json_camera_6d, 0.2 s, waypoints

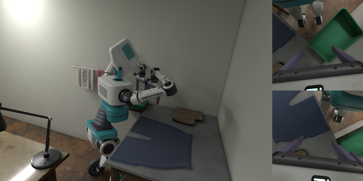R 147 82 1464, -6 94 33, -55 -31 78, 128. L 49 17 1705, -7 94 32, -55 -31 78, 128. Base. Camera 751, 6 -94 -32
{"right": {"position": [0.147, 0.082, 1.464], "rotation": [-0.836, 0.128, -0.534, -0.545, -0.306, 0.780], "gripper": 0.128}, "left": {"position": [0.049, 0.017, 1.705], "rotation": [-0.835, 0.127, -0.536, -0.547, -0.306, 0.780], "gripper": 0.128}, "base": [0.000, 0.000, 0.000]}

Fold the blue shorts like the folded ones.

{"right": {"position": [0.146, 0.082, 1.465], "rotation": [-0.836, 0.128, -0.534, -0.546, -0.304, 0.781], "gripper": 0.128}, "left": {"position": [0.048, 0.017, 1.705], "rotation": [-0.835, 0.129, -0.535, -0.547, -0.304, 0.780], "gripper": 0.128}, "base": [0.010, -0.001, -0.044]}
